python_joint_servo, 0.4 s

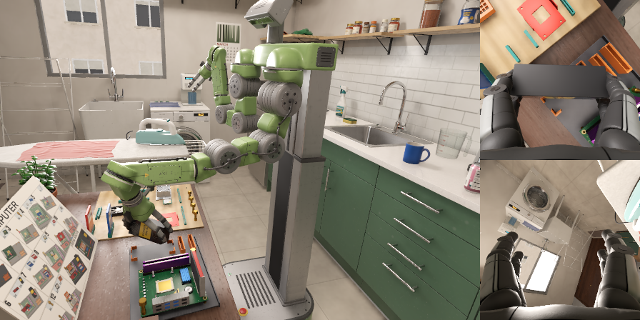R joints 73 -6 87 86 115 154 -5, 221 -632 1230, 24 -75 -62, 74 56 -39, 126, tips 18 -74 147, 18 74 147, -18 74 147, -18 -74 147. L joints 14 15 59 21 77 -147 10, 528 239 837, -24 -35 -91, -78 63 -4, 125, tips 19 70 147, 18 -71 146, -18 -70 147, -18 69 147. Torso joints 669. Base. Camera 491 1096 1381, -28 -90 -34, -96 28 4
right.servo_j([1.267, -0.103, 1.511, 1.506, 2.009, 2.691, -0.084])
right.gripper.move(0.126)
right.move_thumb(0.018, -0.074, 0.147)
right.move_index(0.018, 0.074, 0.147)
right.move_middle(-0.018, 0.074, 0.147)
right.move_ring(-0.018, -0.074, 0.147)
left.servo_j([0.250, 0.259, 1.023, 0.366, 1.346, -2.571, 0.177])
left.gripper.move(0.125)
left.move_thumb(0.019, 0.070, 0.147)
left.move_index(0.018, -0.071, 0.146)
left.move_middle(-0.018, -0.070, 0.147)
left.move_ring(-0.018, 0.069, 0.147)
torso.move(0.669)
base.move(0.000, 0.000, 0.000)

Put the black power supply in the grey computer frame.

right.servo_j([1.266, -0.100, 1.514, 1.502, 2.008, 2.693, -0.085])
left.servo_j([0.239, -0.011, 0.913, 1.023, 1.003, -2.157, -0.495])
left.gripper.move(0.110)
left.move_thumb(0.018, 0.028, 0.151)
left.move_index(0.018, -0.008, 0.148)
left.move_middle(-0.018, -0.005, 0.145)
left.move_ring(-0.018, 0.004, 0.144)
torso.move(0.668)
